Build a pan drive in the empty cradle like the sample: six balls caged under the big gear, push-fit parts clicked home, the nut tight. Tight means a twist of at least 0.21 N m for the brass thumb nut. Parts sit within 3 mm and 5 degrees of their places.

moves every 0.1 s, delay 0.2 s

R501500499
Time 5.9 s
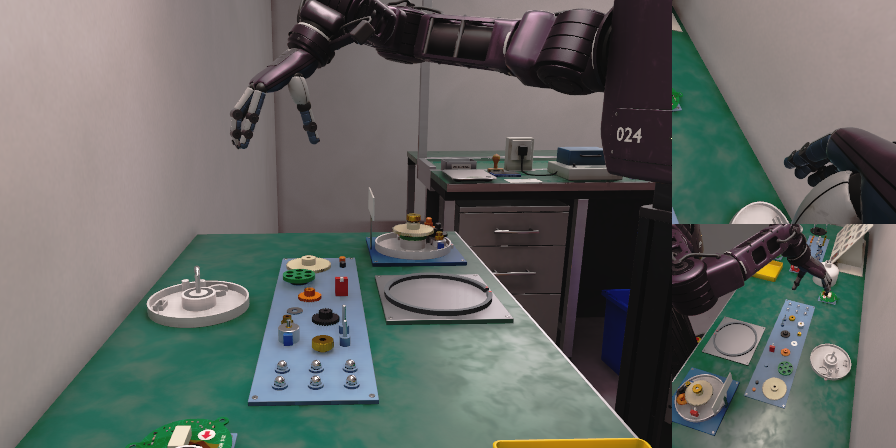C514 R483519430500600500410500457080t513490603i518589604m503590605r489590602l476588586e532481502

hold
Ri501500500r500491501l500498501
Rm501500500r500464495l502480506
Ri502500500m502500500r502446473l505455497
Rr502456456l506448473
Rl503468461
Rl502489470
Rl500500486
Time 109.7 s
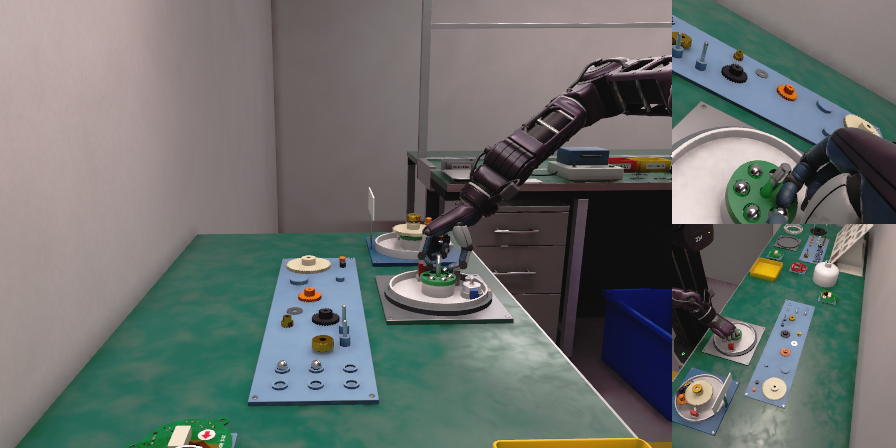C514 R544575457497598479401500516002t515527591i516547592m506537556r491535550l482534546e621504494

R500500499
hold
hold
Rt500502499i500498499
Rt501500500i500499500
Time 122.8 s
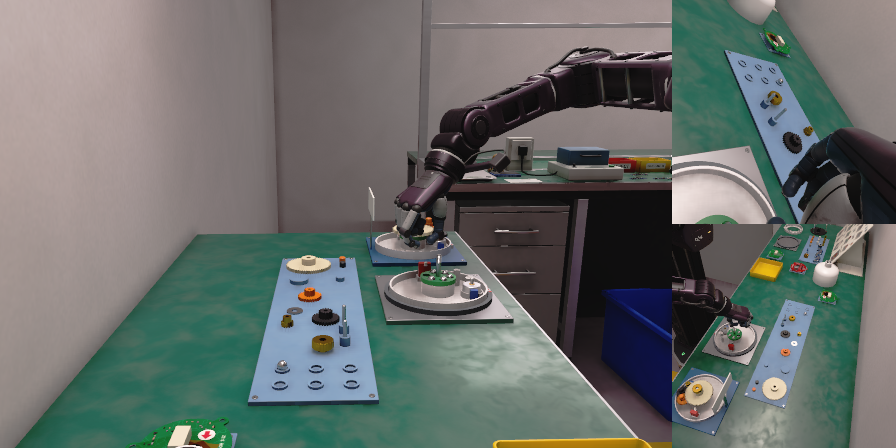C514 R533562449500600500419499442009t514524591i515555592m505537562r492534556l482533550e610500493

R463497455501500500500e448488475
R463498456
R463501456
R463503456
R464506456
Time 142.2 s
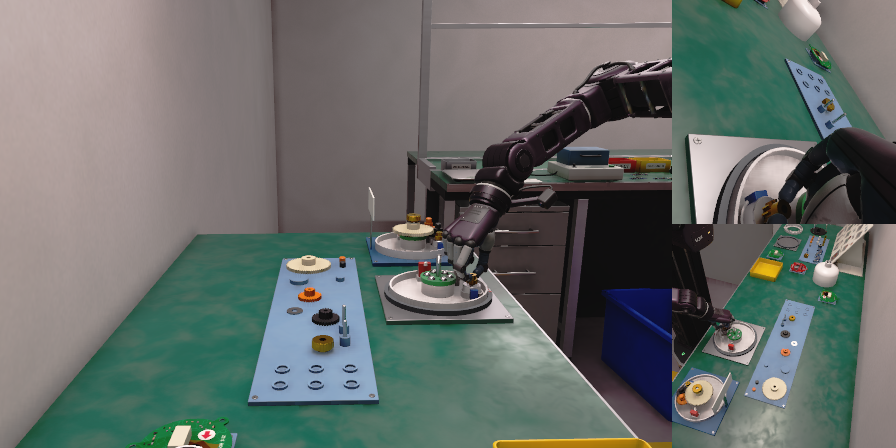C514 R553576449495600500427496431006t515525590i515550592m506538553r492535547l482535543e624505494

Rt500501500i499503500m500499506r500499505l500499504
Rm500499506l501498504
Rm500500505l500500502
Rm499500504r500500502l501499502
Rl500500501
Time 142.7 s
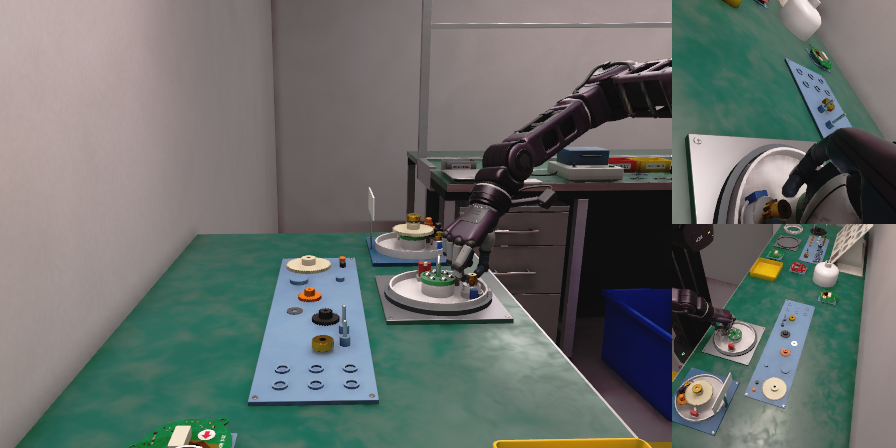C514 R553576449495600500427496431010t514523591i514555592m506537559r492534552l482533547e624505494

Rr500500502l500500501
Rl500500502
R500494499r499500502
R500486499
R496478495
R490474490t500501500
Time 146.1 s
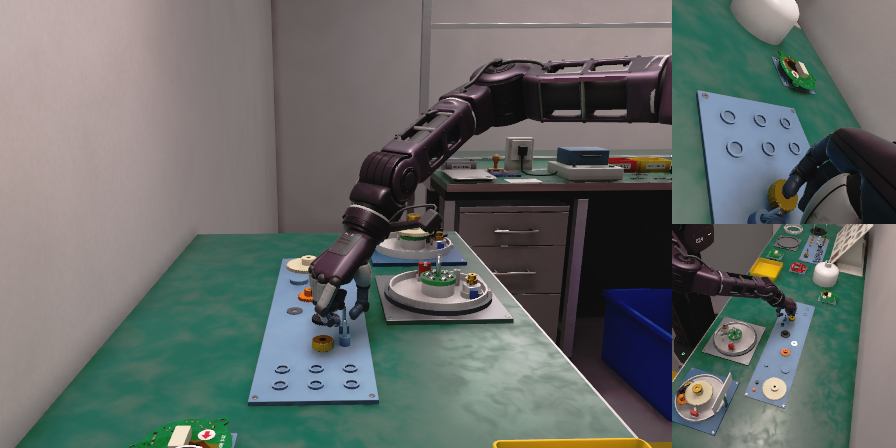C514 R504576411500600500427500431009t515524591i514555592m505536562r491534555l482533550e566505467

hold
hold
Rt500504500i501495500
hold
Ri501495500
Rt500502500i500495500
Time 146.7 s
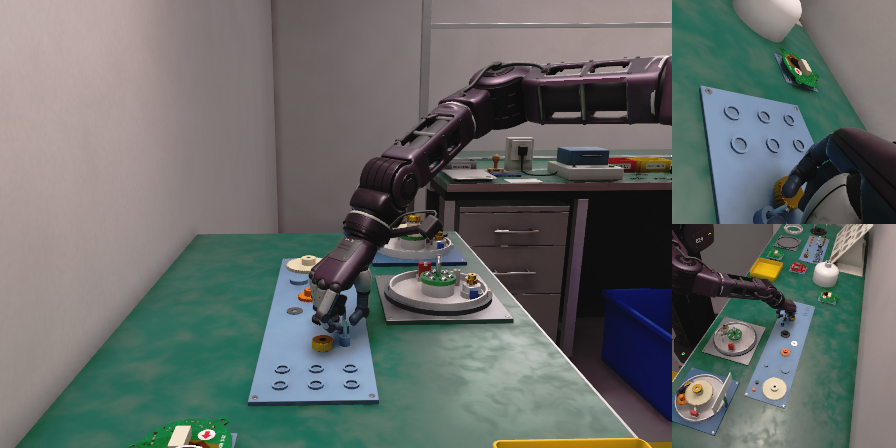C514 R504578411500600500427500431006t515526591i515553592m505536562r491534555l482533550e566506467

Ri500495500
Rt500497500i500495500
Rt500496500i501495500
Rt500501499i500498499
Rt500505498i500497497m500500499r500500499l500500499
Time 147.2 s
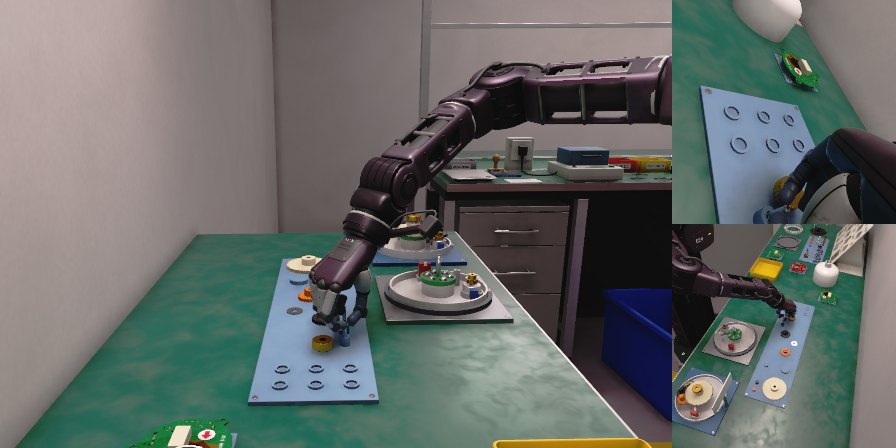C514 R504578411500600500427500431002t515527591i515546592m505536562r491534555l482533550e566506467

Rt500506498i500497497m500500497r500500497l501500498
Rt501505499i501497498
Rt500503499m500500497l501500498
Rm500500497r500500498l500500498
Rt500502499r500500498
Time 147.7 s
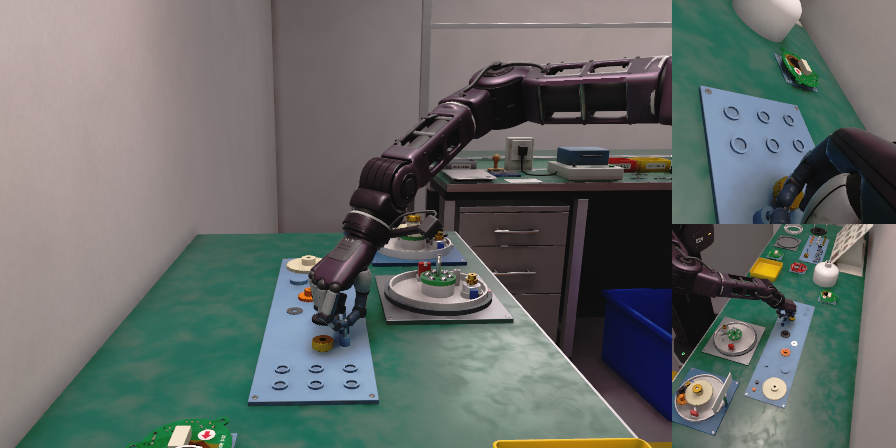C514 R504578411500600500427500431000t515530590i516545591m505537559r491534553l482533548e566506467

Rm500500498r500500498l500501498
Rm500500498r500501498
Rt500503499i500496498
Rm500501498l500501499
R501495499r500501499
R501491499l500501499
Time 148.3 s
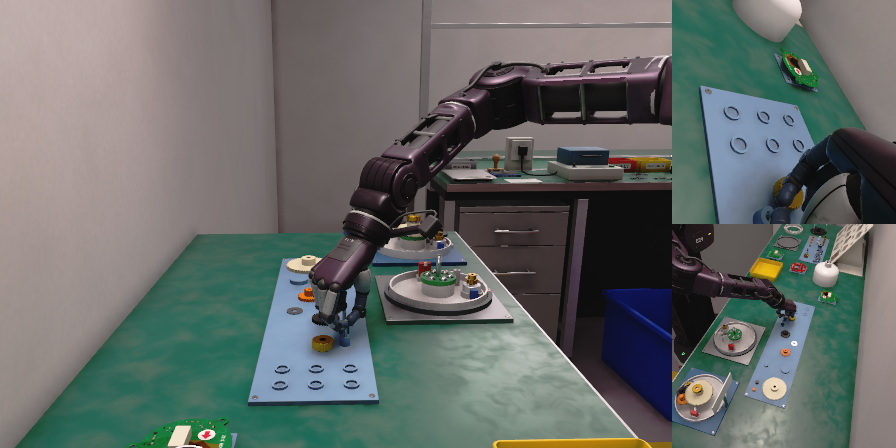C514 R504578411500600500427500431000t515530590i516545591m505537555r492534550l482534545e566506467

R500485499
R500483499
R501488499
R501495499
hold
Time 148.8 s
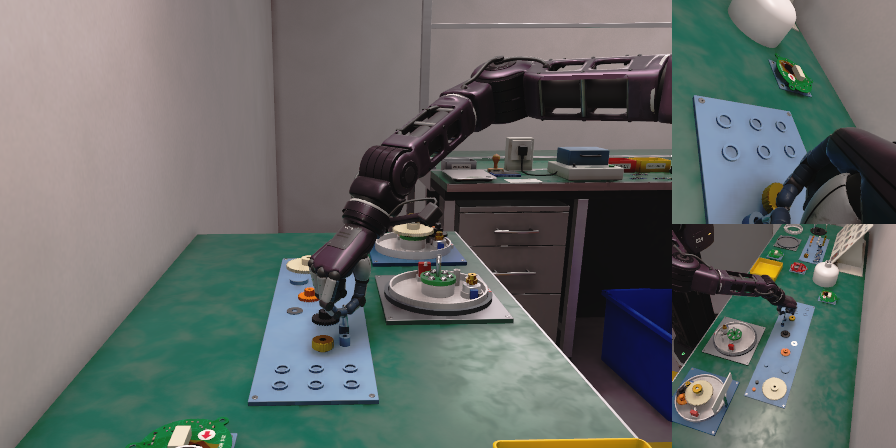C514 R504573411500600500427500431000t515530590i516544591m505538554r492535549l482535544e567504468

hold
R504494502
R509489506
R519487515499500501500
R529490523499500502500
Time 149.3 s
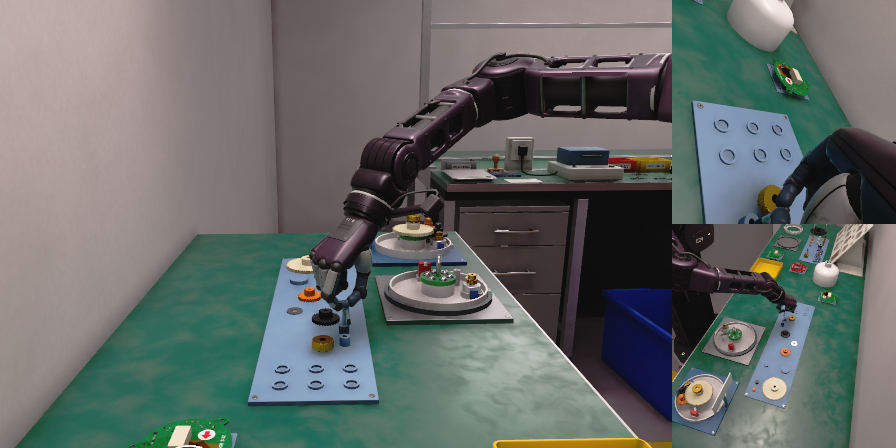C514 R504571412500600500427500431000t515530590i516544591m505538554r492535549l482535544e567503468

R536492531499500502500e537493531
R540494534499500502500
R541495534499500502500
R541497534
R541498535499500501500
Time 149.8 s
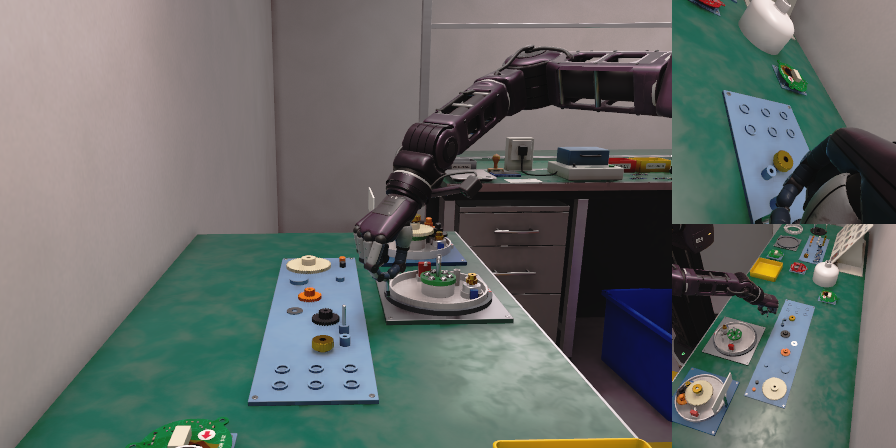C514 R520566426496600498427496431000t515530590i516544591m505538554r492535549l482535544e583500482

R541500535499500502500
R541501535499500502500
R540502534499500501500
R538503532499500501500
R534504528499500501500
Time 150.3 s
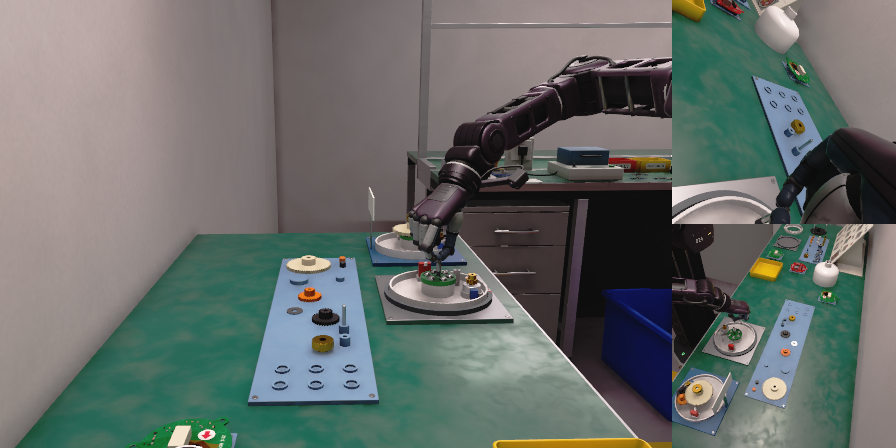C514 R541566444492600496427492432000t515530590i516544591m505538554r492535549l482535544e611503493

R525506521500500501500
R516508514
R507506506500500500500
hold
hold
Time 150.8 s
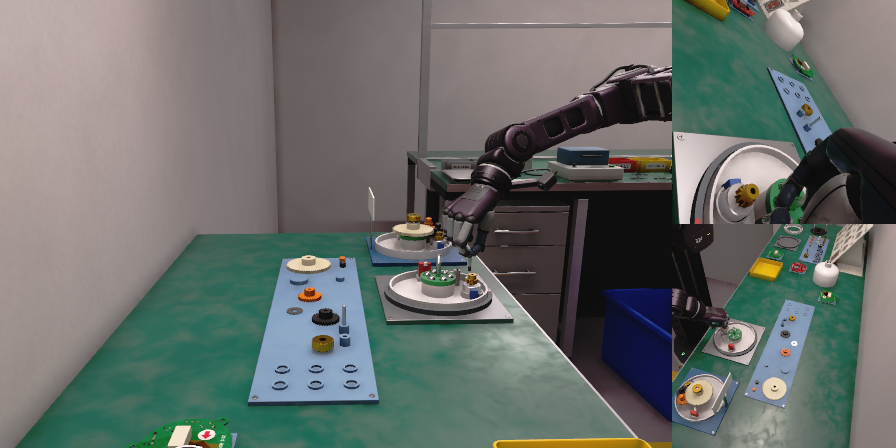C514 R554569455490599495428490432000t515530590i516544591m505538554r492535549l482535544e633507494

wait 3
R499500499
hold
R499500498
hold
hold
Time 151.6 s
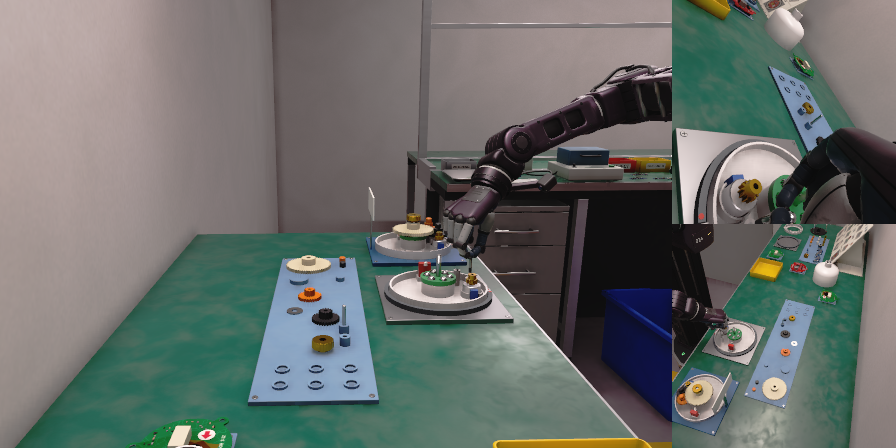C514 R554569456490599495428490432000t515530590i516544591m505538554r492535549l482535544e633507494

hold
R500500500
R500502500501500501500
R501503499502500501500
hold
R500501499
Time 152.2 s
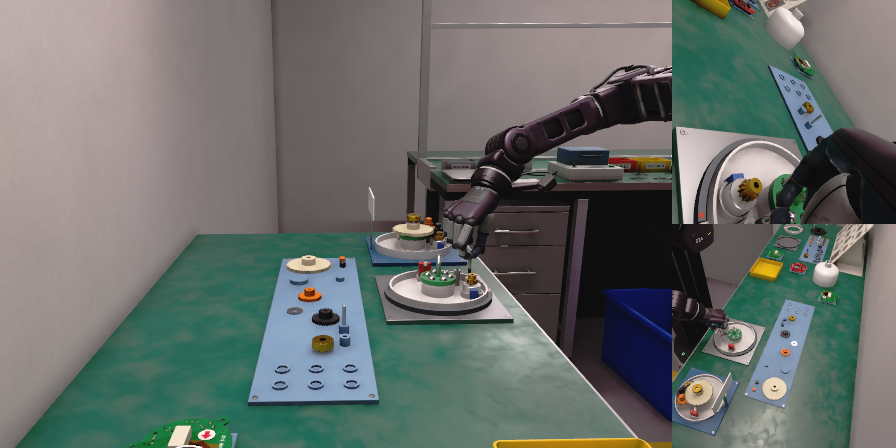C514 R554570456490599496428490432000t515530590i516544591m505538554r492535549l482535544e633507494

R499503499
R499505499
R500505499
R500505499
R500505499
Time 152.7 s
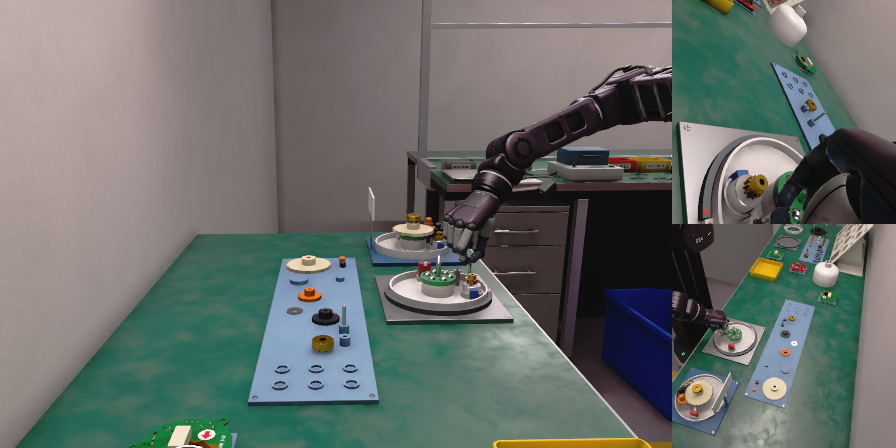C514 R554571455490599497428490432000t515530590i516544591m505538554r492535549l482535544e633507494

R500506499
R500505499
R500504499
hold
R500500499
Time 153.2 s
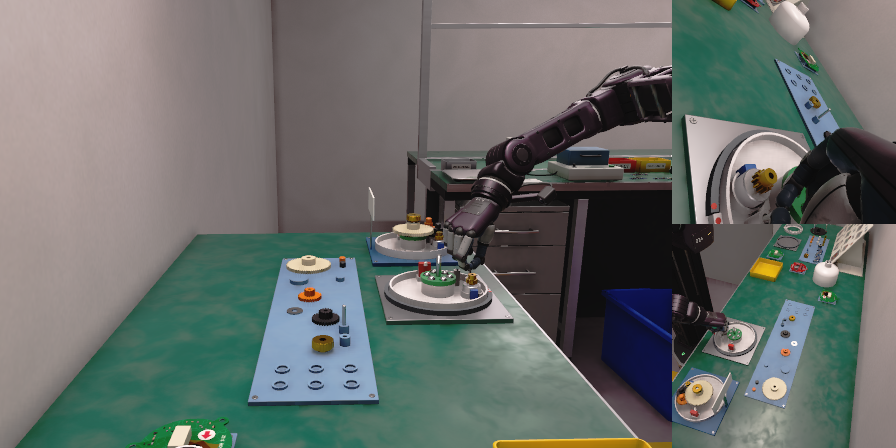C514 R554574456490599497428490432000t515530590i516544591m505538554r492535549l482535544e632507494

hold
hold
hold
hold
hold
Rt501503499i501496499r500501499
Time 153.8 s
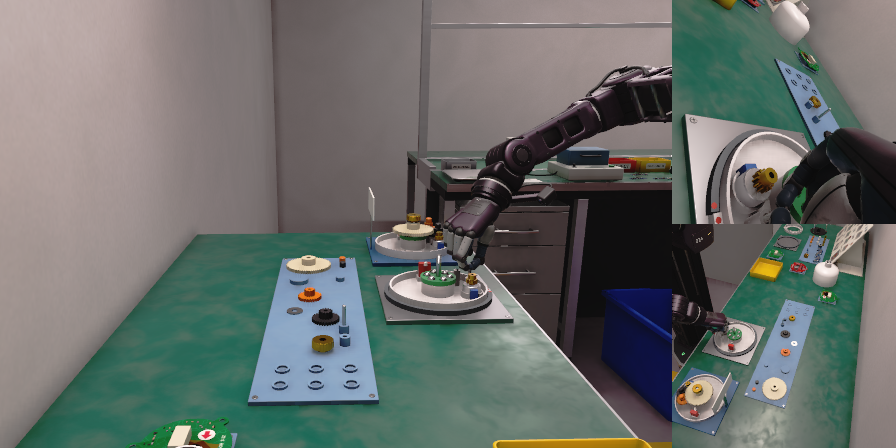C514 R554574456490599497428490432000t515530590i516544591m505538554r492535549l482535544e631507494

Rt500502499i500498499
Rt500499500i500501500r500499500
Rt500497500i500503500r500499501
Rt500495500i500505500
Rt500495500i499507500m500500502r500500502l500500501
Rt500498501i499506500m500500505r500500503l500500502
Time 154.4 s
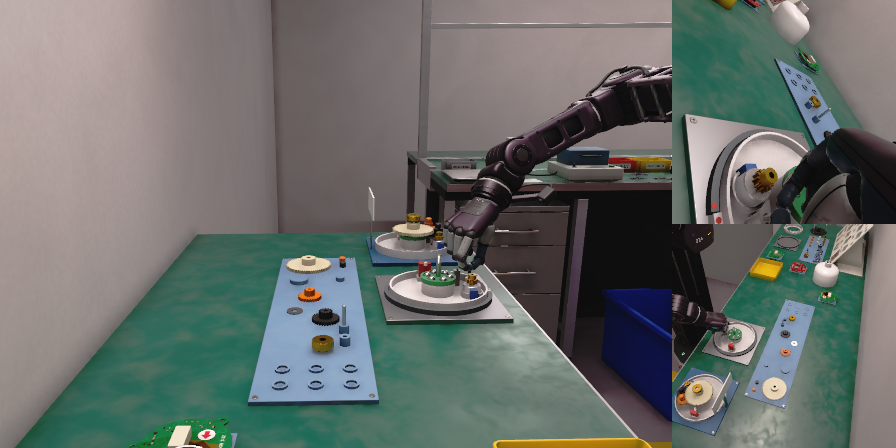C514 R554574456490599497428490432000t515529590i516545591m505538554r492535549l482535544e631507494

Rm500500505r500500503l500498504
Rm500500505r500500503l500499503
Rm500499503
Rm500499503r500500502l501500501
Rl501500501
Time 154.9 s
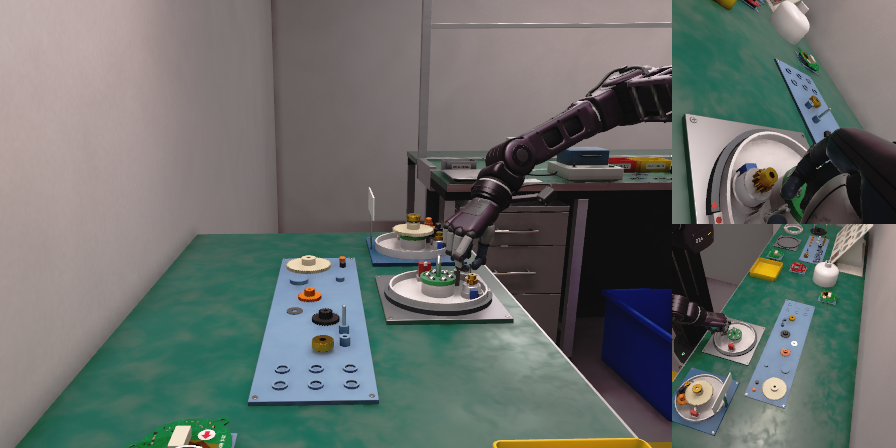C514 R554574456490599497428490432006t515526590i515553591m505537559r492535552l481533547e631507494

hold
Rr500499501l500500501
R500497499
R500490499
R499481498r500500501
R494473494
R485471489t500498500i500502500l500499501
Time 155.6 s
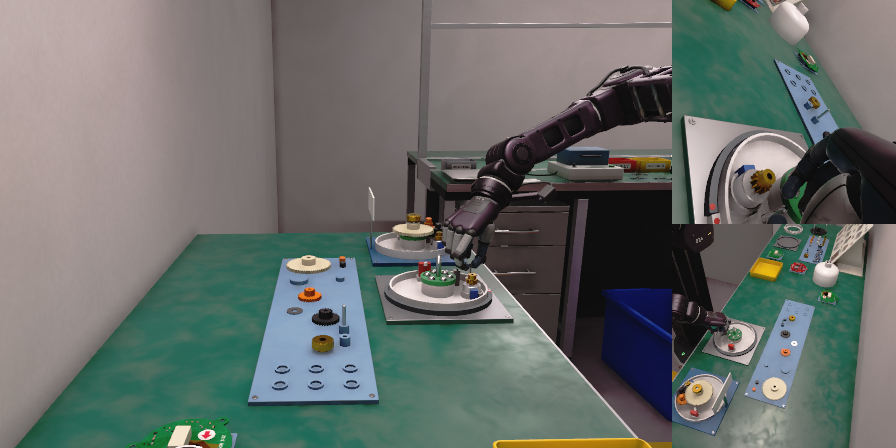C514 R554573456490599497428490432006t515526591i515553591m505536562r492534555l482533549e632507494

R471480479500500498500
R459492471501500497500
R452499466501500497500
R453501466501500498500
R453502466501500498500e437491483
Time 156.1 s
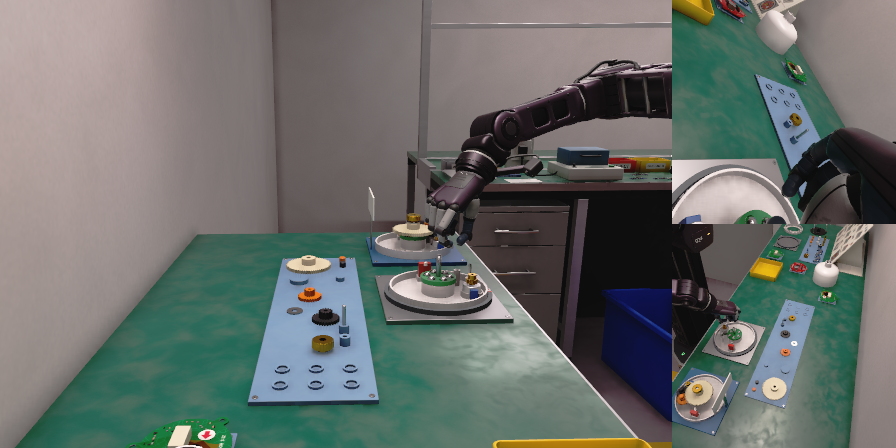C514 R544562448492600497427492432008t514524590i515555591m505536562r492534556l482533550e620505494

R454502466501500498500
R453503466501500498500
R454505467501500498500
R457507469501500498500
R462509472
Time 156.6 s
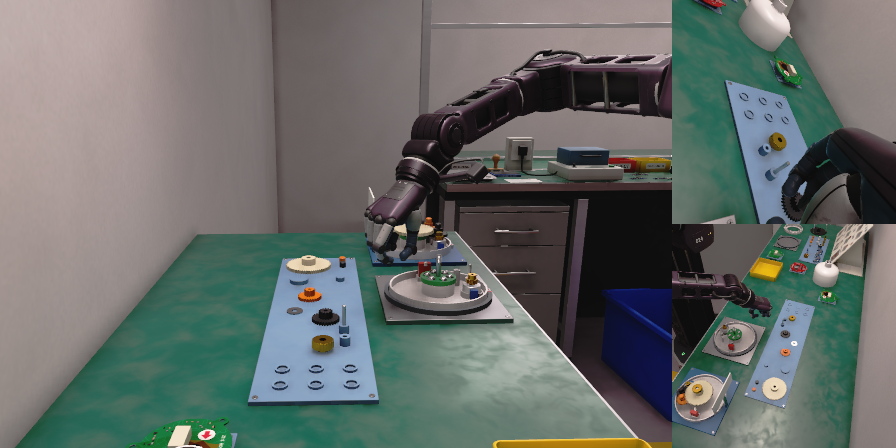C514 R520564432497600499427497431009t514524590i515555591m505536562r492534556l482533550e589501485

R472511479500500499500
R483511488
R493507495
Re497498498
hold
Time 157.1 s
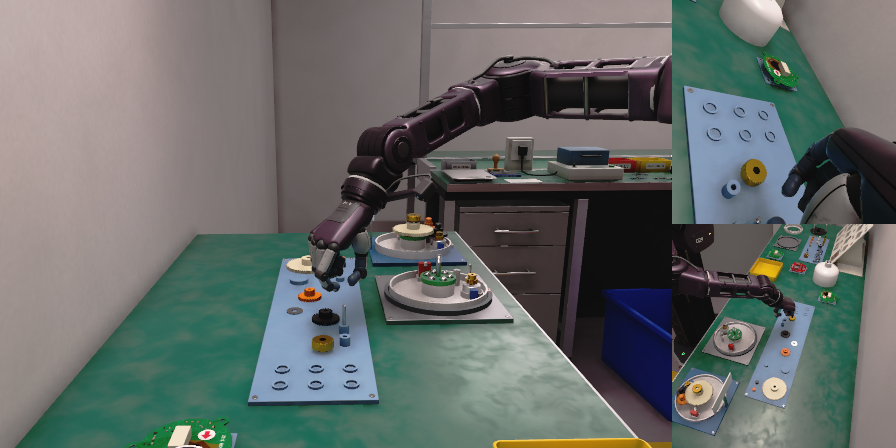C514 R503568420500600499427500431009t514524590i515555591m505536562r492534556l482533550e571505473

hold
hold
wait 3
R502499500
hold
R501499499
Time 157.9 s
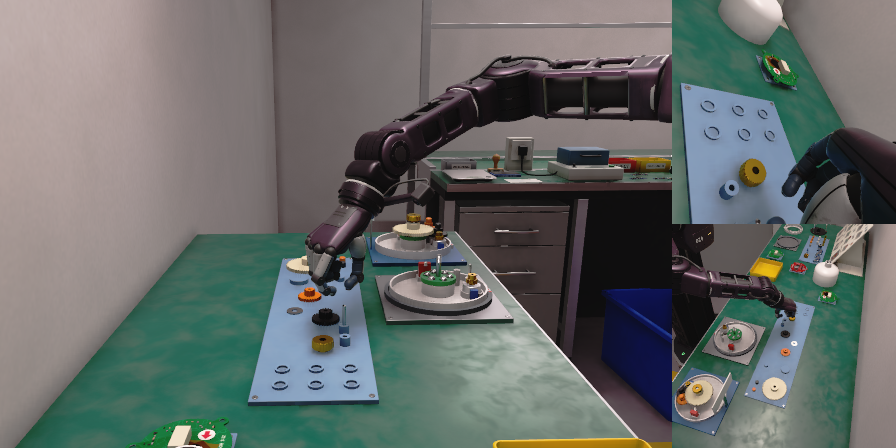C514 R502569420500600499427499431009t514524590i515555591m505536562r492534556l482533550e571504472

hold
hold
R502504499501500500500
R503510499
R503515498501500499500
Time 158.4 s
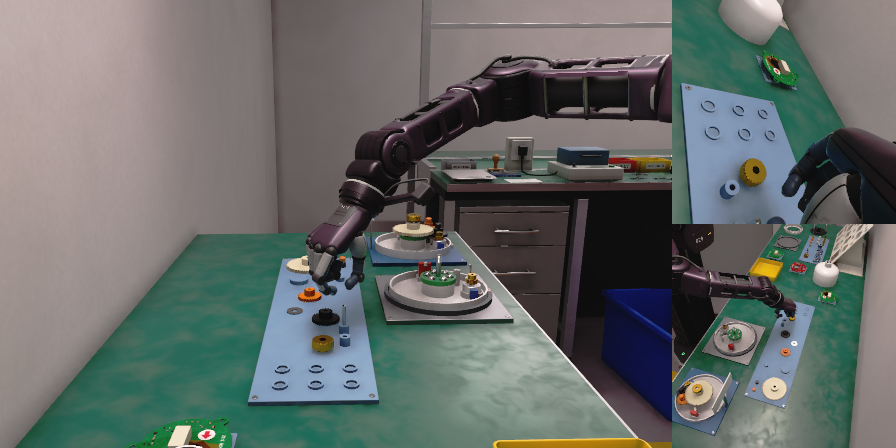C514 R503569420500600499427499431009t514524590i515555591m505536562r492534556l482533550e571504472

R502515498
R501512499
R501508500
R501504499
hold
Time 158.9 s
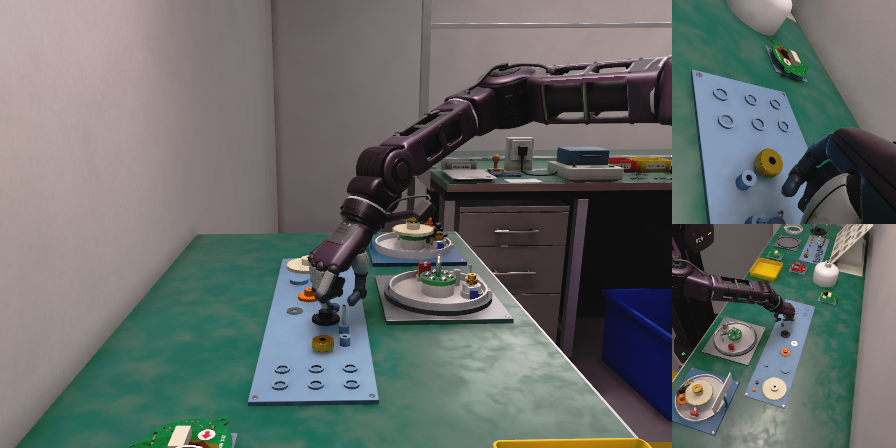C514 R503575420501600500427501431009t514524590i515555591m505536562r492534556l482533550e570507471

hold
Rt500501500i500499500
Rt500505500i500495500
hold
Ri500495500
Ri500495500
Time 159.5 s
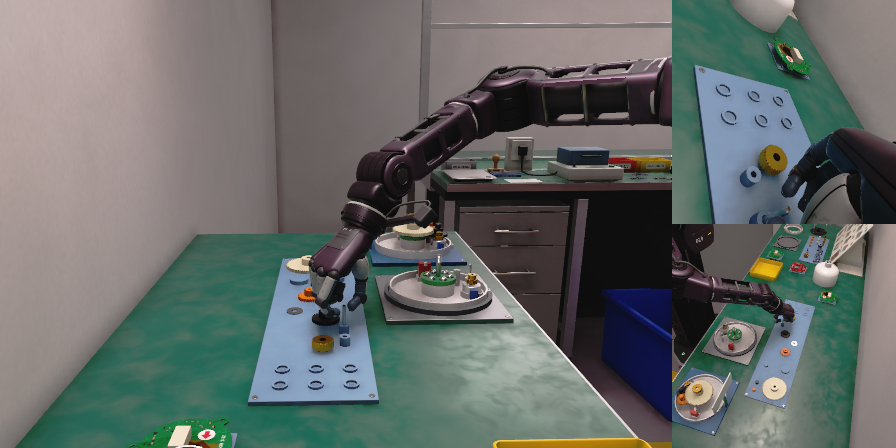C514 R504577420501600500427501431007t514525591i515554592m505536562r492534556l482533550e570508471

Ri501495500
Rt500496500i501495500
Ri501495500
Rt500502499i500499499
Rt500506498i500498498m500500498r500500498l501501498
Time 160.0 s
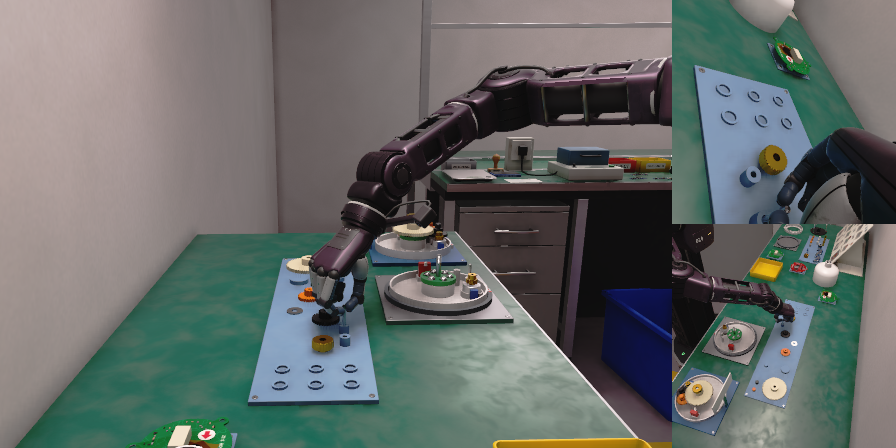C514 R504577420501600500427501431000t515528591i516546592m505536562r492534556l482533550e570508471

Rt500505500i500498500m500501500r500500499l501500500
Rt500504501i500500501m500500501
Rt500501500i500499499m500500501
Rt501502498i501496497m500500498r500500498l500500498
Rm500500497
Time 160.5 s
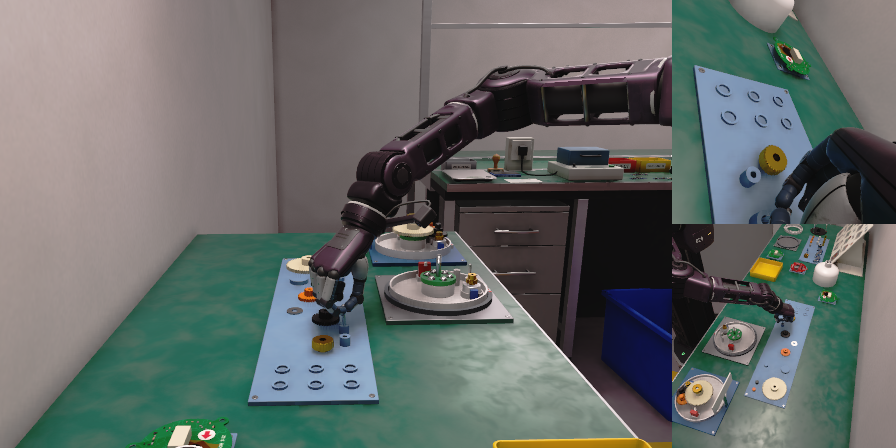C514 R503577420501600500427501431000t514531590i516544592m505537562r492534555l482533550e570508471

Rt501503499r500500497
Rt500502500i500498500m500500497l500500498
R500499500r500501498
Rt500502499i500499500l500501499
Rl500501499
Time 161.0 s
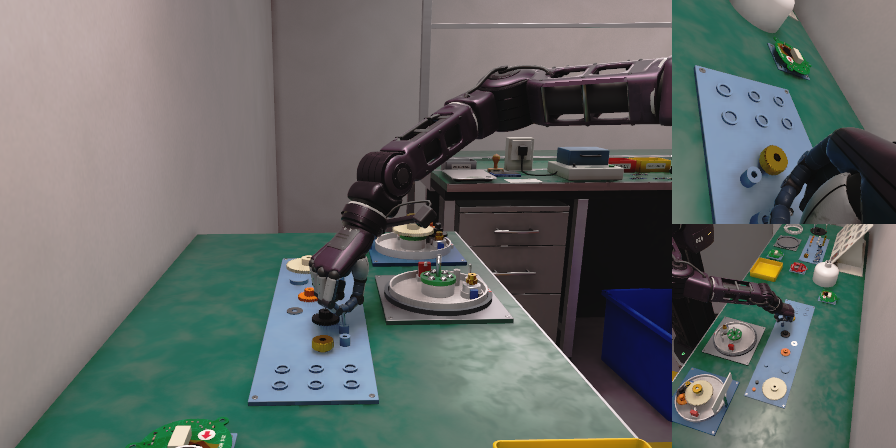C514 R504577420501600500427501431000t515532590i517541590m505536559r492534552l482533548e570508471

R500499500
R500495500t499503499i500498499
R500490499m500500499r500500499
R500484499t499504499i500497499l500500499
R500483499m500501498r500501498
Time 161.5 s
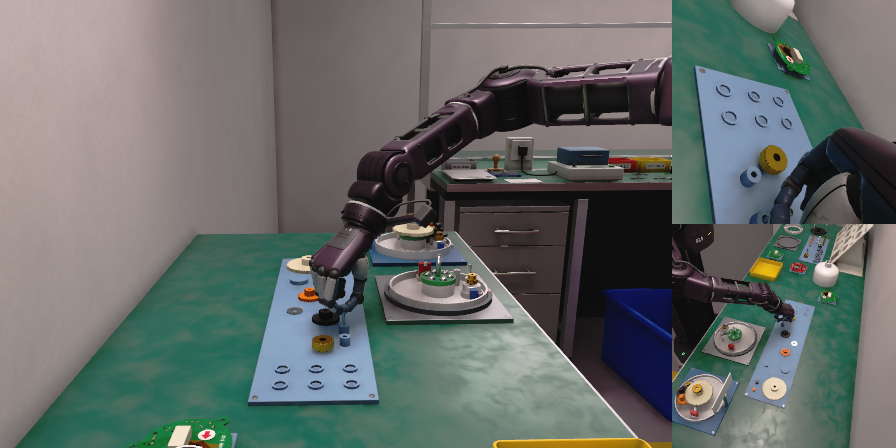C514 R504576420501600500427501431000t516532590i517541590m505537557r492535551l482534546e570508471

R501489499t500504498l500501499
Ri501497498m500501498l500501499
Rm500500499
Rm500500499
hold
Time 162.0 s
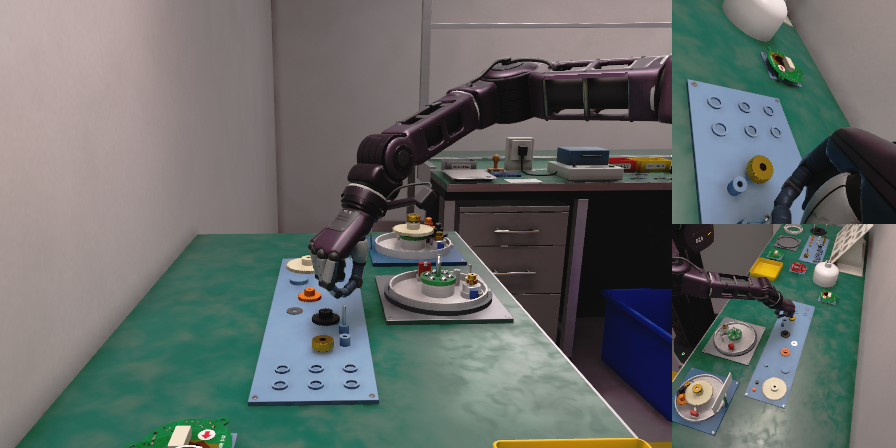C514 R504571420501600500427501431000t514533590i516541591m505538555r492536549l482535545e571505472

Rt501503499i500499499
Rm500500501r500500501
R500499498m500499502r500499501l501499501
Rt500502499
Rr500499501
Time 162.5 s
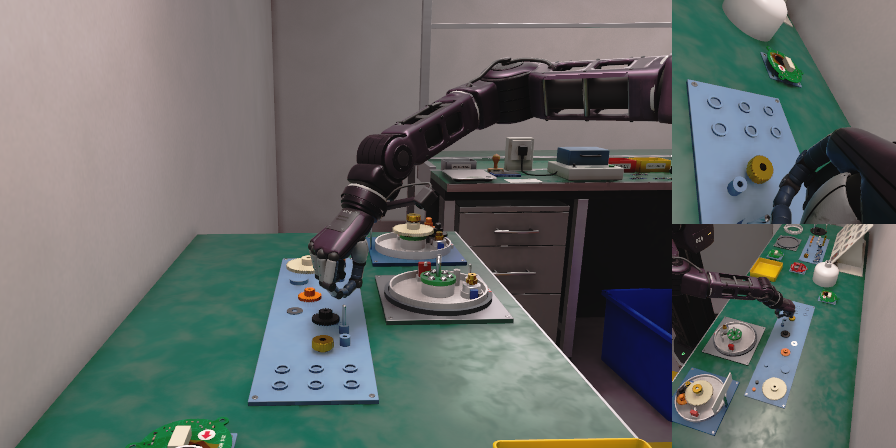C514 R504571420501600500427501431000t515533590i517542591m505538554r492536549l482535544e571505472

Rm500500501l500500501
hold
hold
hold
R502491500
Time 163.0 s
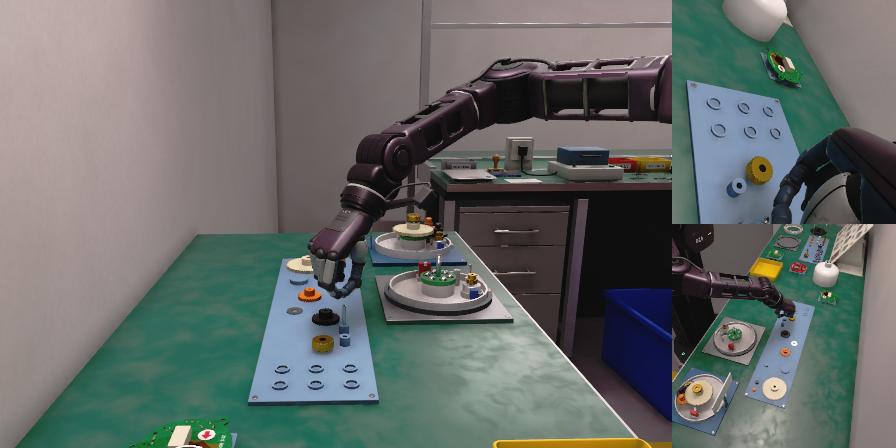C514 R503571420501600500427501431000t514533590i517542591m505537557r492534550l482534546e571505472

R505481502500499499500t500501499
R513471509500498498500
R522467518500498497500e523482519
R532470527500498496500e531485524
R538477532500497496500e538490526
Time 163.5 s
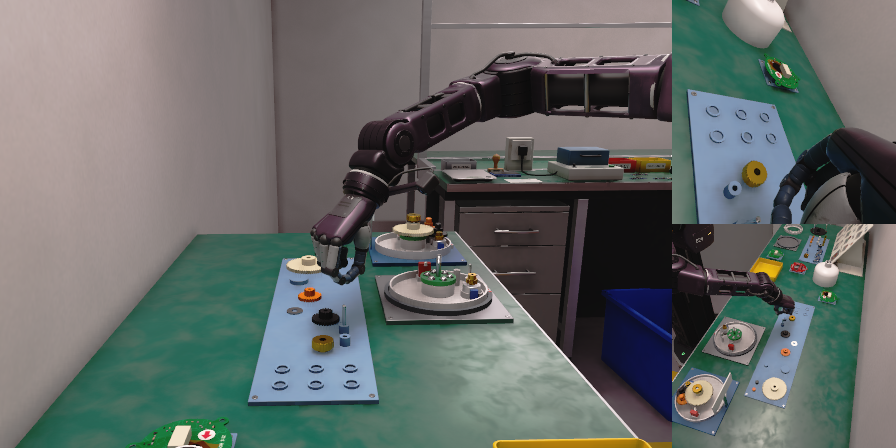C514 R505564421502600500428502430000t514533590i517542591m505537557r492534550l482534546e573502474

R542485535500497496500
R543490536500497495500
R544495536500497495500
R545500537500497495500
R545507537500497495500
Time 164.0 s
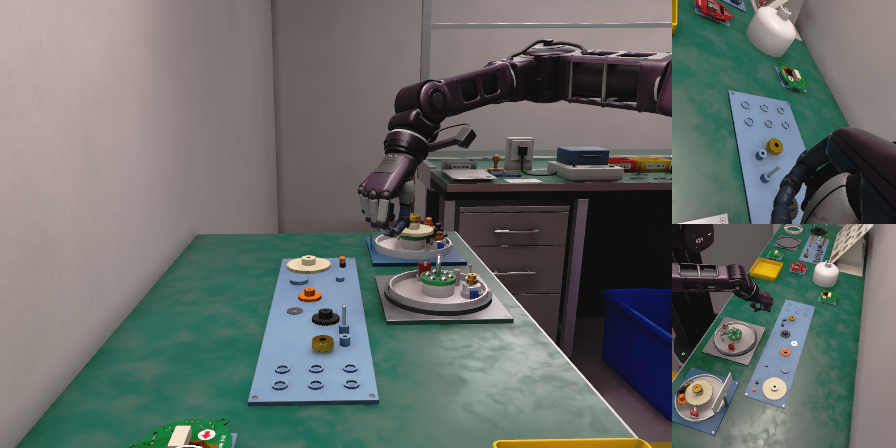C514 R524554437508600500431506428000t514533590i517542591m505537557r492534550l482534546e592498487

R543512537500497495500
R538519533501497495500
R532525527501497496500
R520526517501498497500t501502499
R510522508500498497500
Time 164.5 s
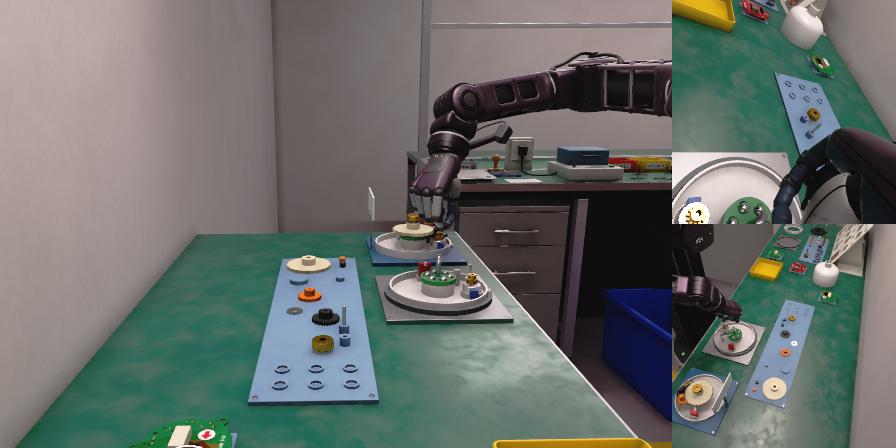C514 R546558456515599501436510424000t514533590i517542591m505537557r492534550l482534546e615503493

R503514502500499498500
hold
hold
hold
hold
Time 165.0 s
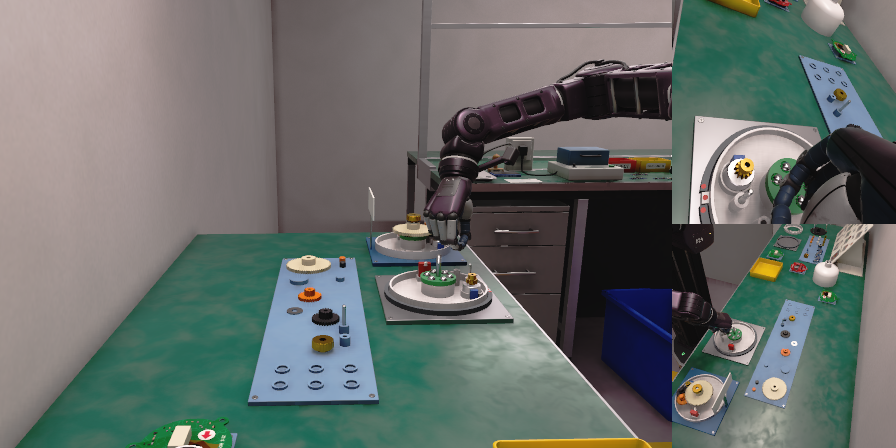C514 R551567461519598501438513423000t515533590i517542591m505537557r492534550l482534546e618505494

hold
hold
R499499499
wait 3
R500500499499500502500
R499501499498500504500
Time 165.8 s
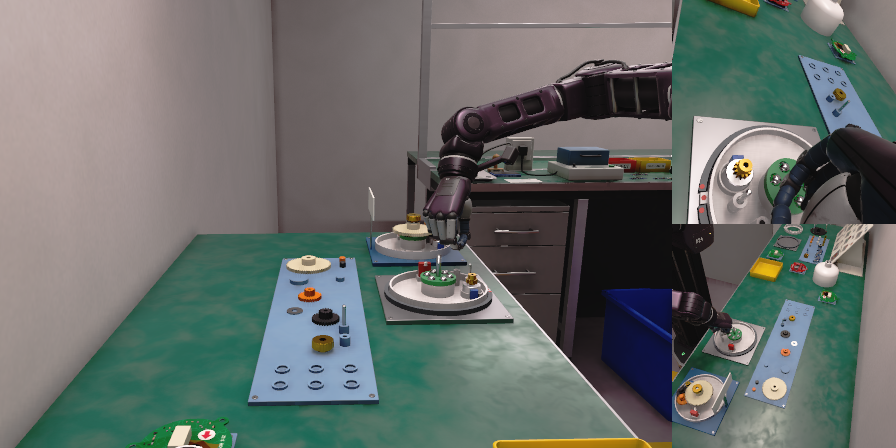C514 R551567461519598501438513423000t515533590i517542591m505537557r492534550l482534546e618505494

R499502499498500505500
Rt500503499
R500502499
R500504499t500502499
R500505499
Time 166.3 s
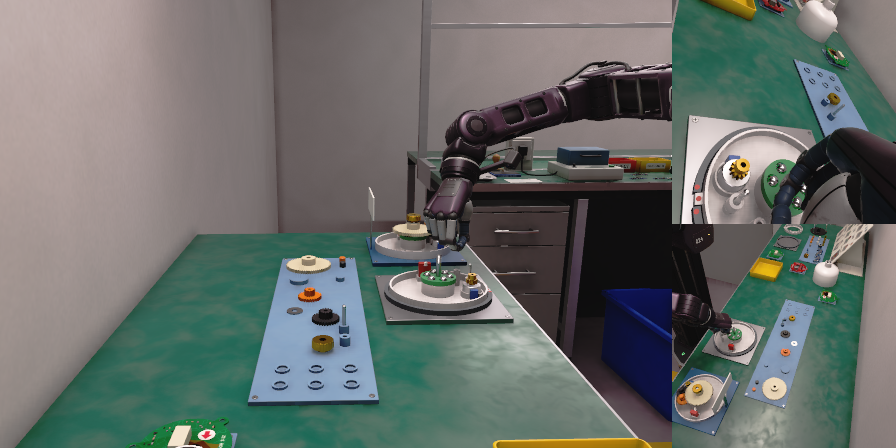C514 R551567461514599499437508422000t515533590i517542591m505537557r492534550l482534546e620506494

R500505499
R500505499
R500506499e498498501
R500506499
R500505499
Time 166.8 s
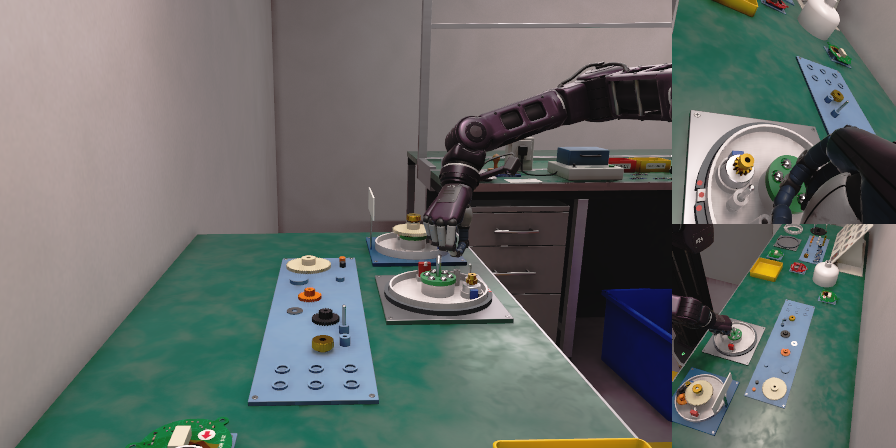C514 R551570461514599499437508422000t514533590i517542591m505537557r492534550l482534546e619506494

R500506499
R500505499
R500504499
hold
hold
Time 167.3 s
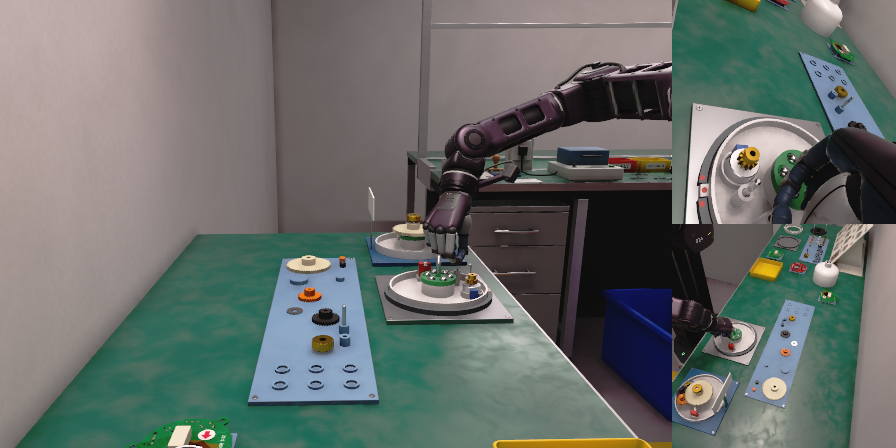C514 R551573461514599499437508422000t514533590i517542591m505537557r492534550l482534546e618506494

hold
Rt500501499i500500499m500500501r500500501
Rt500497500i499504500m500500503r500500502l500500501
Rt500493501i499510501m500500505r500499503l500499503
Rt500493501i499511501
Ri498508501m500500503r500499502
Ri499503500r500500502l500500501
Rl500500501
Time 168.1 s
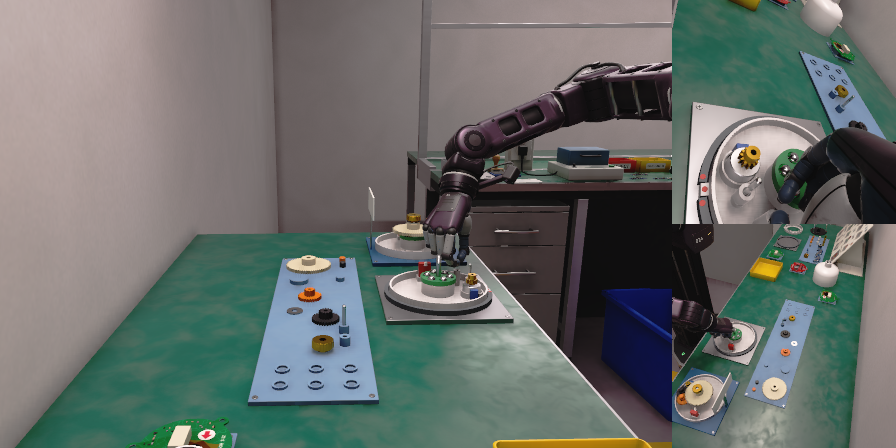C514 R551573461514599499437508422003t514527590i516550592m505537561r492534553l482533548e618506494

R500500499
hold
hold
Ri499500500
hold
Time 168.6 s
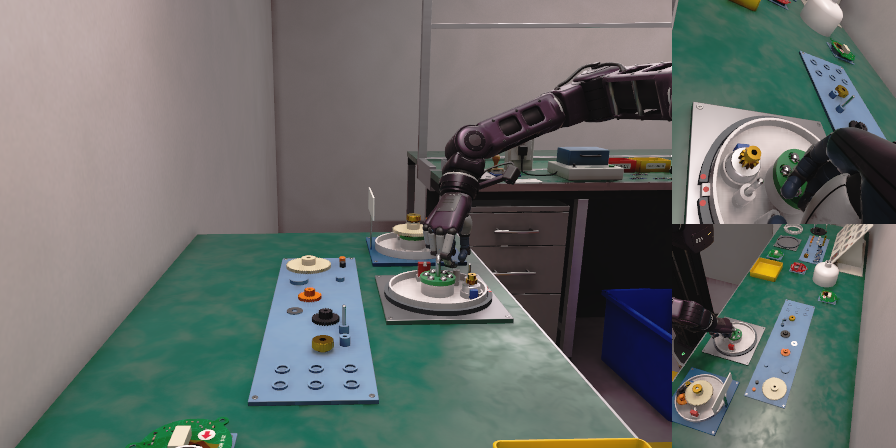C514 R551573461514599499437508422007t514525591i515553592m505537563r492534555l482533550e618506494

R500495499
R500486499
R497477497
R493471492500500501500
R482474483t500499500i500502500
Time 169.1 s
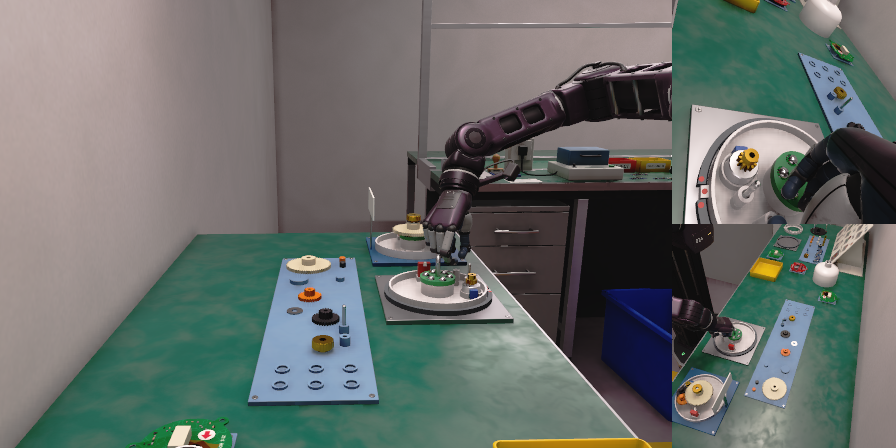C514 R550571461514599499437508422007t514525591i515553592m505537563r492534555l482533550e618506494

R469485472500500502500
R460496465500500503500i500501500e457492491
R457500461500500504500
R457501461500500504500
R458502461500500504500
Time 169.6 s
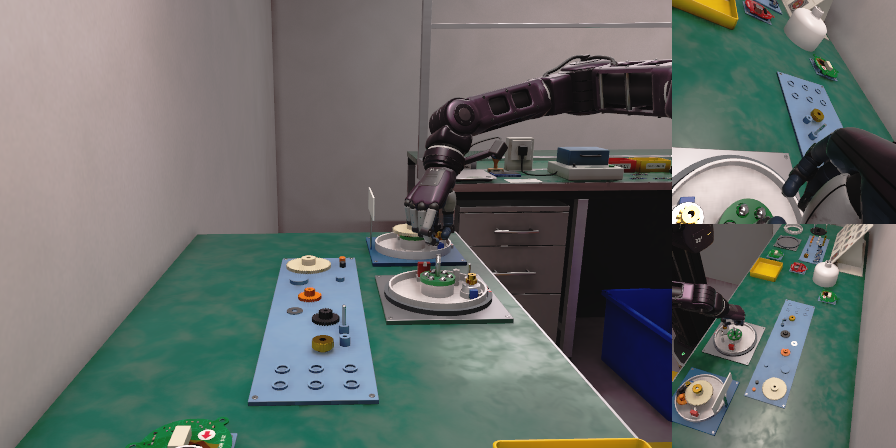C514 R539562451511599499437506422009t514524591i515555592m505537563r492534555l482533550e608503492

R459503462500500504500
R458505462500501504500
R459507463501501504500e458502473
R463509466501500504500e462503472
R470511472500500504500e471504476
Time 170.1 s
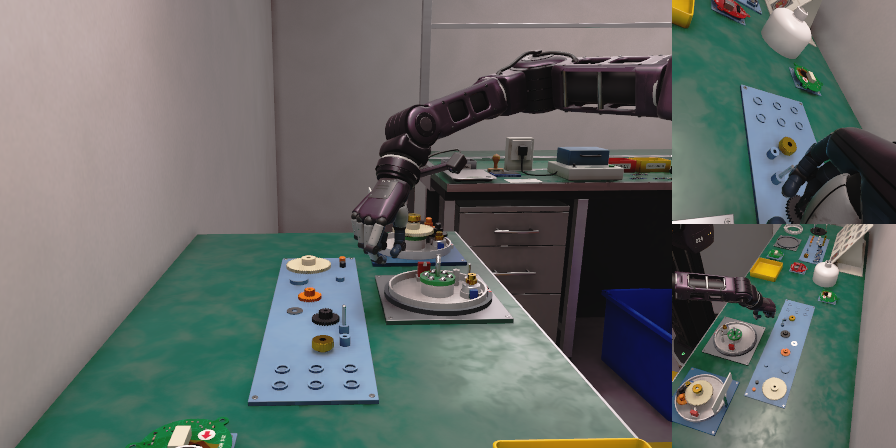C514 R517563432505600499437503422009t514524591i515555592m505537563r492534555l482533550e584502482

R480513481500500503500e481508483
R489510489
R496505495
hold
R501500500
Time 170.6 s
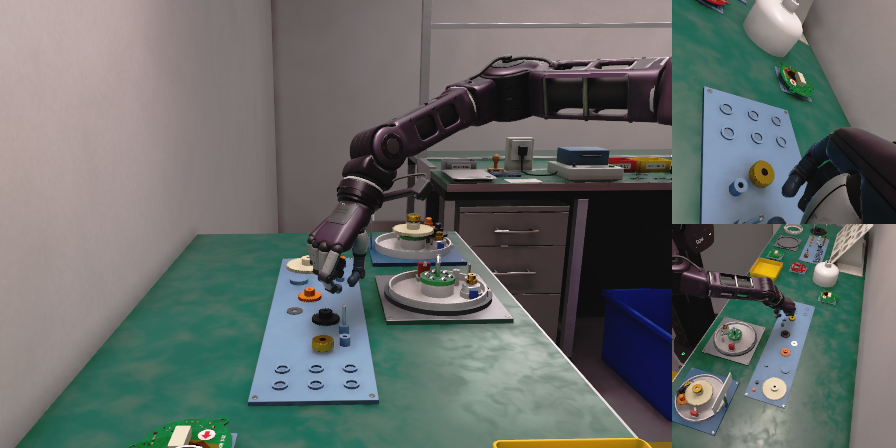C514 R504569420501600500437500422009t514524591i515555592m505537563r492534555l482533550e571504472

hold
R501501499
R501506499500500501500
R502512499
R502516500
R501515500
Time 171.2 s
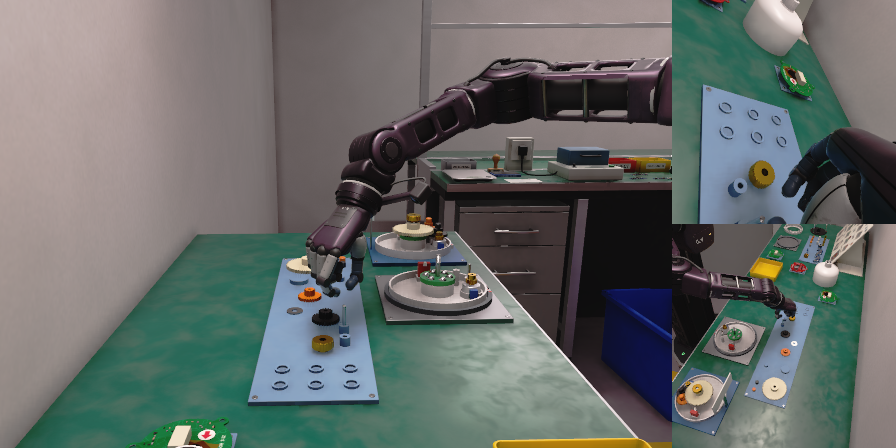C514 R503570420500600500437500422009t514524591i515555592m505537563r492534555l482533550e570505471

R501511499
R501506499
hold
hold
R500500499
